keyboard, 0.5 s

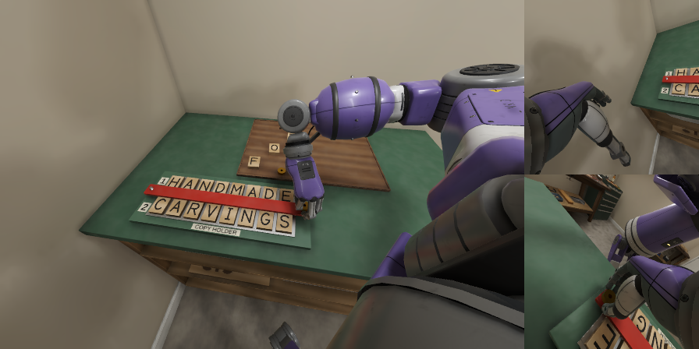R 111 390 254, 0 100 -1, 25 -1 -97, 28, tips 14 25 124, 24 68 125, 6 68 125, -10 42 60. L -397 201 48, 0 100 0, 64 0 -76, 96, tips 15 12 123, 21 -106 124, 4 -106 125, -13 -107 122. Base. Head -40 47. Camera 448, 0 73 68, 100 0 0

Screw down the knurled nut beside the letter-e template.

R> f1 s1 q54 thumb 1 -1 0 ring 0 -2 5
